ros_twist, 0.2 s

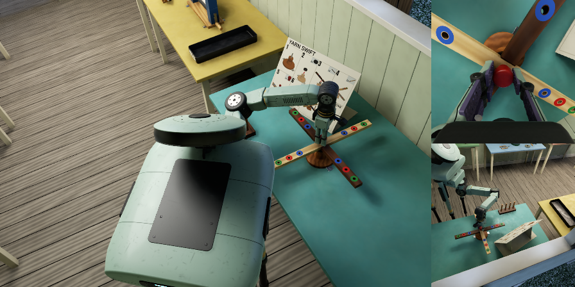R 564 -342 133, 0 0 -100, 93 -36 0, 31. Base. Camera -476 -281 1317, 61 24 -75, 22 -97 -14

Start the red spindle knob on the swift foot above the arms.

twist: {linear: {x: 0.001, y: 0.000, z: 0.002}, angular: {x: 0.02, y: 0.00, z: -1.72}}
gripper: {position: 0.021}
cmd_vel: {linear: {x: 0.000, y: 0.000}, angular: {z: 0.00}}
